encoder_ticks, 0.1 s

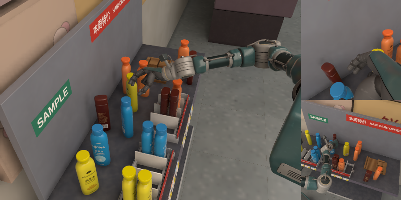R joints 59 50 -74 96 28 -35 114, 673 -119 258, 36 68 -64, 88 -47 0, 60, tips 15 9 124, 24 84 125, 6 85 125, -10 40 66, -21 39 60. Torso joints 880. Base. Camera 119 600 975, 42 -63 -65, -83 -56 1
2722,2621,1202,3141,2361,1649,3349,60,15,9,124,24,84,125,6,85,125,-10,40,66,-21,39,60,880,0,0,2048

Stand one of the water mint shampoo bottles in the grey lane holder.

2722,2596,1201,3121,2360,1650,3342,60,15,9,124,24,85,125,6,85,125,-10,40,66,-21,39,60,880,0,0,2048
